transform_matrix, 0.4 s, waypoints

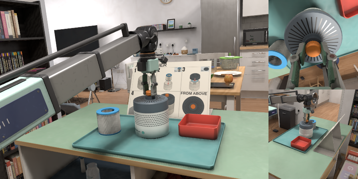R 843 -116 184, 0 0 -100, -39 -92 0, 33. Camera -44 -493 405, 87 44 -21, 43 -90 -8
matrix: 0.921 -0.390 -0.002 0.843 -0.390 -0.921 0.000 -0.116 -0.002 0.000 -1.000 0.184; gripper: 0.033

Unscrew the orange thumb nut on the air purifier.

matrix: 0.925 -0.379 -0.002 0.845 -0.379 -0.925 0.001 -0.116 -0.002 0.000 -1.000 0.184; gripper: 0.046
